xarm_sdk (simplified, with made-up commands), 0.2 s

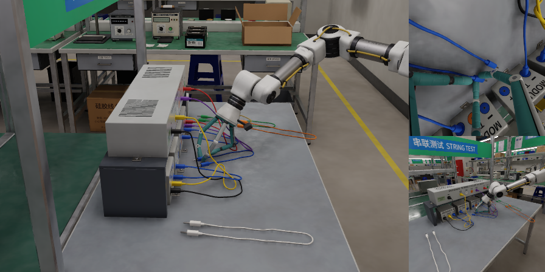R 798 -213 788, 50 29 -82, 71 41 58, 12, tips 0 -16 168, 10 4 197, -10 3 197. Base. Camera 736 1152 1460, 4 -92 -40, -100 -4 0
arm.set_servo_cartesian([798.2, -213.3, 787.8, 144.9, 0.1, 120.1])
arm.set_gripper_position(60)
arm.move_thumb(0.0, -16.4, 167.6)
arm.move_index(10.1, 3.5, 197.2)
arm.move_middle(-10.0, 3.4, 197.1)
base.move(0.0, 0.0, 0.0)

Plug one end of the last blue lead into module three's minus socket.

arm.set_servo_cartesian([798.4, -213.2, 795.3, 144.9, 0.0, 119.1])
arm.set_gripper_position(0)
arm.move_thumb(0.0, -16.2, 167.8)
arm.move_index(-1.3, 0.2, 192.9)
arm.move_middle(1.4, 0.0, 192.7)
base.move(0.1, 0.0, 0.0)
